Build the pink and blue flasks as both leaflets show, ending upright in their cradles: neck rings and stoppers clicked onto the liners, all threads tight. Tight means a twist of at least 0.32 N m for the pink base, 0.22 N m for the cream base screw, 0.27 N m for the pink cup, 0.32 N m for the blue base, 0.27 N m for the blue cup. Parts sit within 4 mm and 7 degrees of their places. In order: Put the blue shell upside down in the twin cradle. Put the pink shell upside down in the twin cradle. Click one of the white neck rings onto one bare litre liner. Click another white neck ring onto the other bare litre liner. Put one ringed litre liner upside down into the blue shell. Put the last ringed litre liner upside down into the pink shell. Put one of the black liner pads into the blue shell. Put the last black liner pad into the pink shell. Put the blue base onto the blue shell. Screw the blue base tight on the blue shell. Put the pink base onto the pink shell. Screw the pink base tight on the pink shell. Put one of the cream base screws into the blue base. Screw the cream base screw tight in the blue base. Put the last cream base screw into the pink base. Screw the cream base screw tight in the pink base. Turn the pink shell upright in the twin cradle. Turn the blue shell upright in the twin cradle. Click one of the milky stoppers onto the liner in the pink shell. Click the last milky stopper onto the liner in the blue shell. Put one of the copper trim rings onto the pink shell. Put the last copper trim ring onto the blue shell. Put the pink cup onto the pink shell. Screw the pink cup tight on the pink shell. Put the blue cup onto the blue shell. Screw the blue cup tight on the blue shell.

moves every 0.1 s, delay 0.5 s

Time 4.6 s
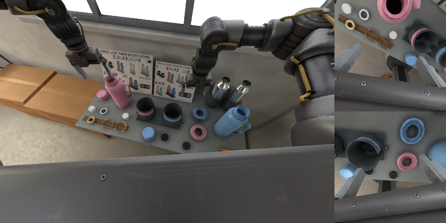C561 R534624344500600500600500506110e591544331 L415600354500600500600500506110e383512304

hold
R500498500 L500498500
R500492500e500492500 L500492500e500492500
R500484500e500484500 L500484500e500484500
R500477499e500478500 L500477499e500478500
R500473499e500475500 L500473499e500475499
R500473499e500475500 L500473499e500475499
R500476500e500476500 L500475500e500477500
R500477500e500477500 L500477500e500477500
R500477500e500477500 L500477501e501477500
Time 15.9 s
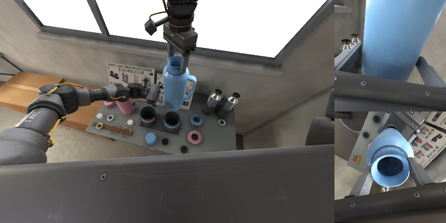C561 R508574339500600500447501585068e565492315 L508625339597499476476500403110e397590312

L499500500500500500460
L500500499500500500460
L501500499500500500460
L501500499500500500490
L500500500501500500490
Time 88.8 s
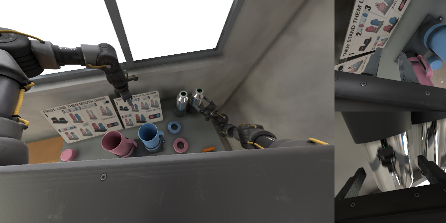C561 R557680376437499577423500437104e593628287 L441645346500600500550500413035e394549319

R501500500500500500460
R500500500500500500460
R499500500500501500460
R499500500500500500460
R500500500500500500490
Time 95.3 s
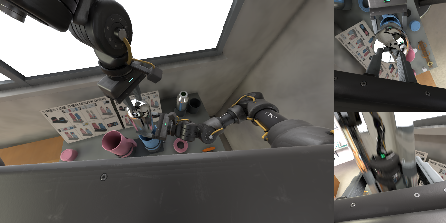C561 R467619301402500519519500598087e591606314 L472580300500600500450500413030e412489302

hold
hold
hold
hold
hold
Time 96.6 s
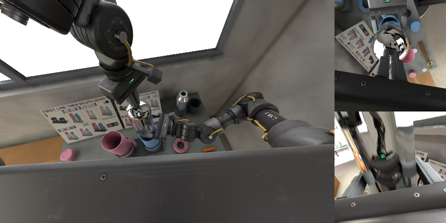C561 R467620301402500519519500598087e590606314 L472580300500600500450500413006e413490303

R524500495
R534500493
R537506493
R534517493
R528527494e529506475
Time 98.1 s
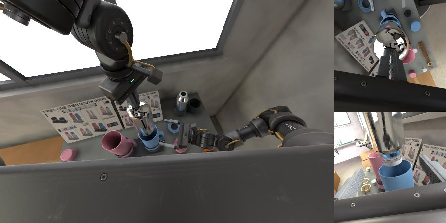C561 R492637296402500519519500598110e613608298 L472581300500600500450500413005e413490303

hold
L500499500500500499500
hold
hold
hold
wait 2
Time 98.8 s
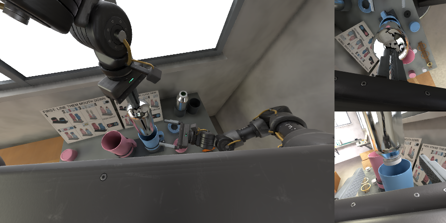C561 R492637296402500519519500598110e613608298 L472581300501600499450500413005e411491303

L499498500
hold
hold
hold
L501506500
L501515500
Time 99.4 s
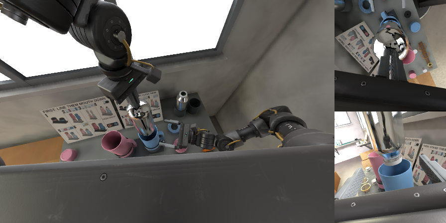C561 R492637296402500519519500598110e613608298 L472581300501600500450500413005e411491303

L500529500e508515515
L500540500e512523521
L500546500e514530525
L500547499e514534525
L500547499e514537524
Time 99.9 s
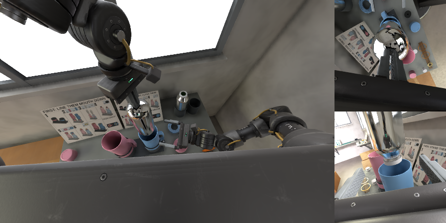C560 R492637296402500519519500598110e613608298 L472581301501600500450500413005e412491304

L500547499e514539522
L500546500e513541520
L500547500e512542518
L500546500
L500546499
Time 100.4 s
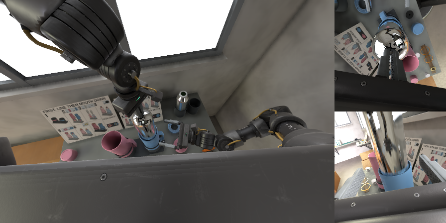C561 R492637296402500519519500598110e613608297 L472602300501600499450500413005e418504314

L499541499
L499533499
L499522500
L500516499
L500512500
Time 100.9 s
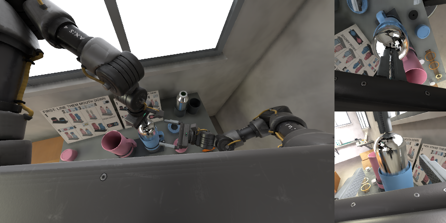C561 R492637296402500519519500598110e613608297 L472627300501600499450500413005e425526324

L500512500
L500511500
L500511500
L500506500
hold
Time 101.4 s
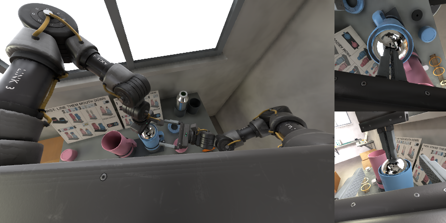C561 R492637296402500519519500598110e613608297 L472643300501600500450500413005e426543328

L500501499
hold
L500501499500500500525
hold
hold
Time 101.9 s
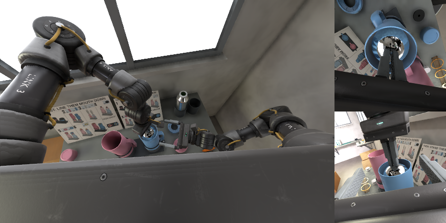C561 R492637296402500519519500598110e613608298 L472648300501600500450500413005e427548328

L500500500
hold
hold
hold
hold
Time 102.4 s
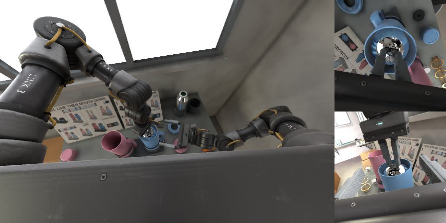C561 R492637296402500519519500598110e613608298 L472648300501600500450500413025e427548328

L500500500
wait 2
R503500504505502499494 L500491500
R506500510511504497500 L500481500e500480499
R512502517520507493500 L500475500e500473498
R517504524529510489500 L500477500e497476498
R521508530537513485500e508499494 L500485500e498485498
R523512534541515482500e505503492
R524518536543516478500e502507490
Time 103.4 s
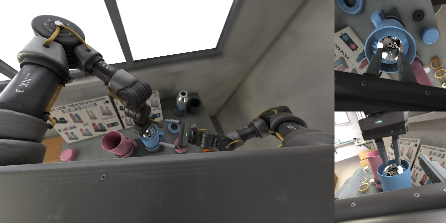C561 R493637297402500521521495598109e614608297 L472646300502600500450501413030e427547328

R523521534542516476500e499511489
R524523533541515474500e495514489
R524524533540515472500e492516490
R524524534539515469500e490516491
R525524533537515467500e487516492
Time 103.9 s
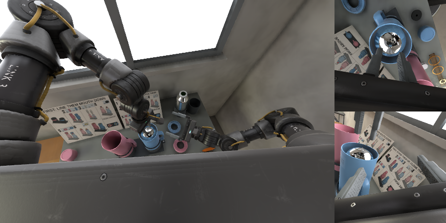C561 R502641312409505542530436571104e617607295 L472638301501600500450501413030e426538327

R525525533534516464500e485516493
R524524533532516463500e486519487
R524525531530516461500e485522483
R523526528528516460500e483525478
R520528524525516459500e477529473
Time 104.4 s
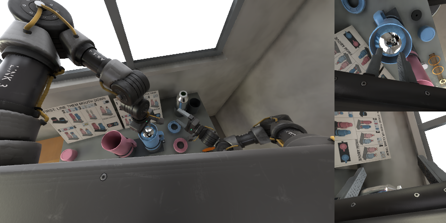C561 R515653329427506568496400504104e615613290 L472638301501600500450500413030e426538327

R517531519523516458500e471532470
R512530512519515462500e467530471
R507528507515513467500e464526473
R504522503510510475500e469519478
R502516501506507483500e478512486
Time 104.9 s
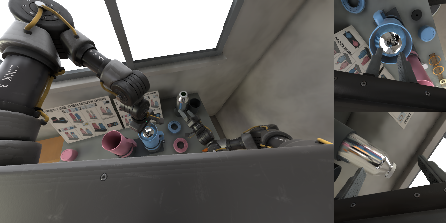C561 R527666345452504588431436466104e608623284 L472639300501600500450500413030e426538327

R501508500502504491500
hold
hold
hold
R497500510
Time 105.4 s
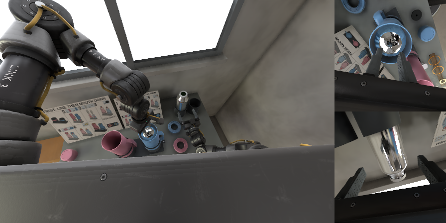C561 R532679350474500596404495474104e592637270 L472639301501600500450501413030e426538327

R494499521
R491498531
R489498535500500500500
R490499535
R491499533
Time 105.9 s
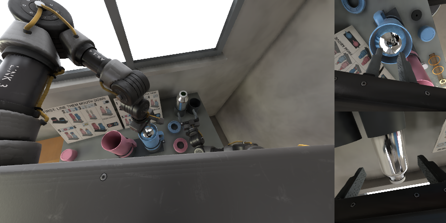C561 R532680350476500597403500476104e589638269 L472638300501600500450500413030e426538327

R493500529
R494500525
R496500514
hold
hold
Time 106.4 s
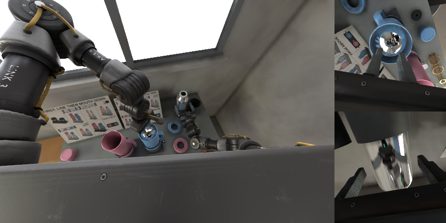C561 R528680366476500597403500476104e582637276 L472639300501600500450500413030e426538327

R501499500500500500460
R500500500500500500460
R500500500500500500460
hold
hold
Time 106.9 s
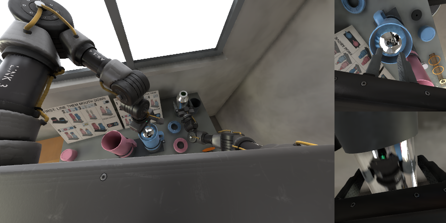C561 R526680375476500597403500476104e576636281 L472639300501600500450500413030e426538327

R500500500500500500460
R500500500500500500460
R500500500500500500490
R500500500500500500490
R500500500500500500490
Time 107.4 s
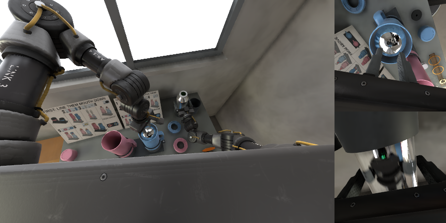C561 R526680375476500597403500476093e576636281 L472639300501600500450500413030e426538327

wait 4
R500488500 L495493504500498500500
R500474500 L489485509500495500500
R500460501 L482474516500492500500
R499455499e530484513 L476466520499490500500
R499451500e528483514 L472461523500488500500
R498451500501499502500e524484513 L471460524500488500500
